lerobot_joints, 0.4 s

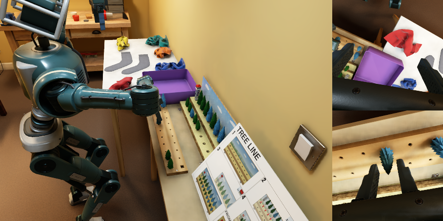R joints 103 43 -117 119 -109 70 -88, 445 -176 55, 30 -6 -95, 20 98 0, 31. L joints 154 31 -99 99 149 -105 72, 269 103 446, 0 0 -100, 0 100 0, 110. Torso joints 331. Base. Camera 86 -974 758, 35 71 -61, 90 -42 3
{"right_j1.pos": 103.4, "right_j2.pos": 43.3, "right_j3.pos": -116.7, "right_j4.pos": 119.3, "right_j5.pos": -109.0, "right_j6.pos": 69.5, "right_j7.pos": -88.1, "right_grip.pos": 28, "left_j1.pos": 154.5, "left_j2.pos": 30.9, "left_j3.pos": -98.8, "left_j4.pos": 98.7, "left_j5.pos": 149.0, "left_j6.pos": -105.5, "left_j7.pos": 72.1, "left_grip.pos": 100, "t1.pos": 331.3, "forward.pos": 0.0, "left.pos": 0.0, "turn_left.pos": 0.0}

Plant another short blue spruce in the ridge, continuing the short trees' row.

{"right_j1.pos": 100.1, "right_j2.pos": 42.6, "right_j3.pos": -118.1, "right_j4.pos": 118.1, "right_j5.pos": -112.9, "right_j6.pos": 67.5, "right_j7.pos": -87.1, "right_grip.pos": 23, "left_j1.pos": 154.5, "left_j2.pos": 30.9, "left_j3.pos": -98.8, "left_j4.pos": 98.7, "left_j5.pos": 149.0, "left_j6.pos": -105.5, "left_j7.pos": 72.1, "left_grip.pos": 100, "t1.pos": 331.2, "forward.pos": -0.1, "left.pos": -0.1, "turn_left.pos": 0.0}
